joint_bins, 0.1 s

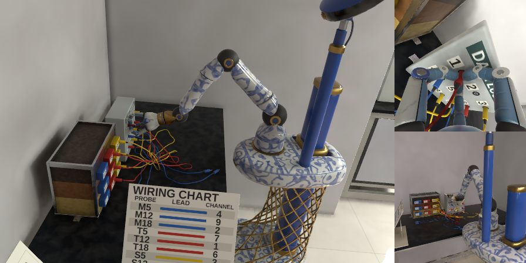R joints 16 40 8 111 5 -42 51, 719 -109 167, 93 -18 -33, 0 -88 48, 10, tips 0 -12 130, 12 6 128, -13 4 131. Torso joints 568. Base. Camera 677 1334 990, -17 -85 -50, -99 15 7

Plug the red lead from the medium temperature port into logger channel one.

128 126 128 131 128 126 128 22 128 127 128 129 128 128 128 128 128 128 128 128 128
